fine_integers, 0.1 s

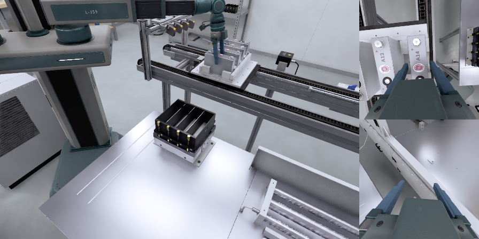R 660 -167 311, 70 0 -72, 1 -100 0, 80. L 97 812 249, 15 16 -97, 72 -69 0, 60. Camera 983 409 690, -73 17 -67, 21 98 2
65958,-16732,31101,-29099,-114,-11816,8000,9682,81231,24890,-27911,-11921,-3154,5988

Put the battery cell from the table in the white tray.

65954,-16759,31110,-29086,-107,-11825,8000,9672,81209,24903,-27913,-11917,-3155,5988
